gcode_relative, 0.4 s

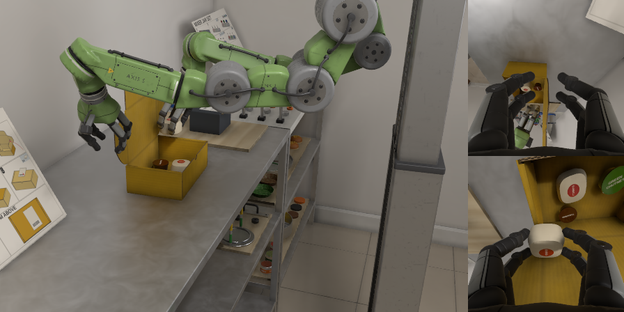R 560 -96 131, 35 -5 -94, 10 99 -1, 50, tips 19 -32 146, 18 33 146, -18 33 146, -18 -32 146. L 609 221 189, 1 -44 -90, 100 3 0, 36, tips 18 26 147, 18 -26 147, -18 -26 147, -18 26 147. Base. Camera 30 1438 720, 20 -90 -39, -97 -23 3

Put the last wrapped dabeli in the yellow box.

T1 G91 G1 X9.1 Y93.1 Z-4.4 A0.2 B0.5 C3.3 S34.9
T2 G91 G1 X0.0 Y0.0 Z0.0 A0.0 B0.0 C0.0 S35.8
